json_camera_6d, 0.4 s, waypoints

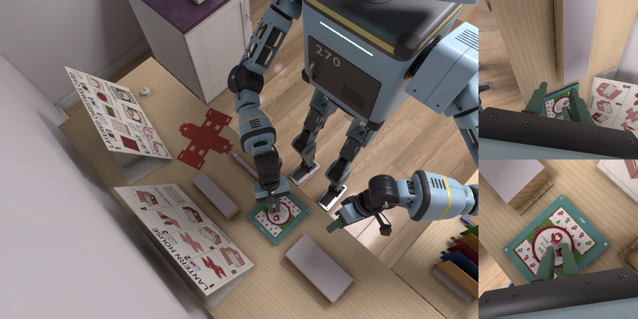R 120 169 1157, 18 75 64, -97 24 -1, 14. L 297 206 1036, -39 58 72, -82 14 -56, 40. Camera 1974, -10 -41 -91
{"right": {"position": [0.120, 0.169, 1.157], "rotation": [0.166, 0.613, -0.772, -0.970, 0.244, -0.014], "gripper": 0.014}, "left": {"position": [0.297, 0.206, 1.036], "rotation": [0.425, 0.804, -0.417, -0.817, 0.142, -0.559], "gripper": 0.040}}

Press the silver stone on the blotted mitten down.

{"right": {"position": [0.126, 0.171, 1.164], "rotation": [0.166, 0.614, -0.772, -0.970, 0.244, -0.015], "gripper": 0.014}, "left": {"position": [0.297, 0.206, 1.036], "rotation": [0.425, 0.804, -0.417, -0.817, 0.142, -0.559], "gripper": 0.040}}
